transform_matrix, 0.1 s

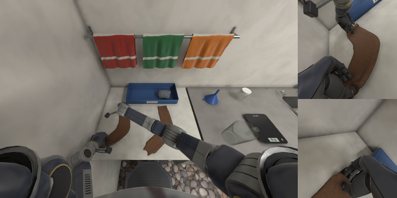R 511 206 294, 3 1 -100, 91 41 3, 9, tips 14 34 124, 21 60 125, 4 56 126, -13 56 122, -28 57 109. L 288 284 294, 3 0 -100, -100 -9 -3, 19, tips 15 -25 125, 21 -59 126, 4 -58 125, -12 -59 122, -28 -61 109. Base. Head 0 52. Camera 106 0 985, 62 0 -79, 0 -100 0
right matrix: -0.409 0.912 0.029 0.511 0.913 0.409 0.012 0.206 -0.001 0.032 -1.000 0.294; gripper: 0.009; thumb: 0.014 0.034 0.124; index: 0.021 0.060 0.125; middle: 0.004 0.056 0.126; ring: -0.013 0.056 0.122; little: -0.028 0.057 0.109
left matrix: 0.086 -0.996 0.028 0.288 -0.996 -0.086 -0.001 0.284 0.003 -0.028 -1.000 0.294; gripper: 0.019; thumb: 0.015 -0.025 0.125; index: 0.021 -0.059 0.126; middle: 0.004 -0.058 0.125; ring: -0.012 -0.059 0.122; little: -0.028 -0.061 0.109
base: 0.000 0.000 0.000
head: 0.001 0.906

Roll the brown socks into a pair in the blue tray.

right matrix: -0.407 0.913 0.027 0.510 0.913 0.407 0.009 0.204 -0.003 0.029 -1.000 0.290; gripper: 0.002; thumb: 0.015 0.037 0.124; index: 0.021 0.055 0.125; middle: 0.004 0.050 0.126; ring: -0.013 0.050 0.122; little: -0.027 0.051 0.109
left matrix: 0.086 -0.996 0.027 0.291 -0.996 -0.086 -0.002 0.285 0.004 -0.027 -1.000 0.291; gripper: 0.008; thumb: 0.015 -0.031 0.125; index: 0.021 -0.052 0.126; middle: 0.004 -0.053 0.125; ring: -0.012 -0.054 0.122; little: -0.027 -0.055 0.109
